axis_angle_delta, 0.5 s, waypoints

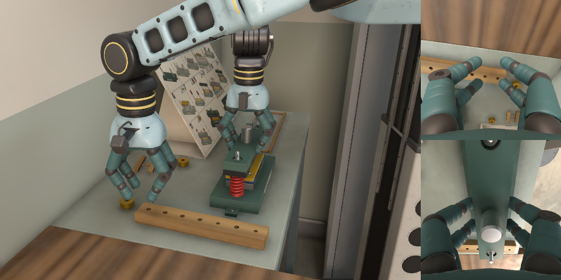R 315 121 923, 0 0 -100, -96 27 0, 39, tips 18 -27 130, 19 28 131, -19 28 131, -19 -28 130. L 500 330 935, 0 0 -100, 99 -15 0, 24, tips 19 20 131, 19 -20 131, -19 -20 131, -19 20 131. Base. Camera 376 906 1273, 2 -92 -40, -100 -2 -1

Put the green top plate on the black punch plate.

right position: -0.1 0.0 0.0; gripper: 3.6; thumb: 0.0 -0.1 0.0; index: 0.0 0.1 0.0; middle: 0.0 0.1 0.0; ring: 0.0 -0.2 0.0
left position: 2.0 -3.9 -1.3; rotation: 0.00 0.00 1.00 18.7; gripper: 2.4; index: 0.0 0.0 0.0; middle: 0.0 0.1 0.0; ring: 0.0 0.0 -0.1
base: 0.0 0.0 0.0
